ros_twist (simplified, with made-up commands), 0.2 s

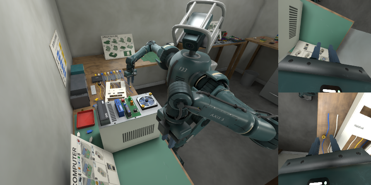R 289 -392 72, 0 0 -100, 94 34 1, 33. L 400 389 326, 0 0 -100, -14 99 0, 27. Base. Camera 607 616 759, -30 -74 -60, -93 36 2

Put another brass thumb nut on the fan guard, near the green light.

right_twist: {linear: {x: -0.005, y: -0.074, z: -0.044}, angular: {x: 0.01, y: 0.00, z: 0.48}}
right_gripper: {position: 0.033}
left_twist: {linear: {x: 0.000, y: 0.000, z: 0.000}, angular: {x: 0.00, y: 0.00, z: 0.00}}
left_gripper: {position: 0.027}
cmd_vel: {linear: {x: 0.000, y: 0.000}, angular: {z: 0.00}}
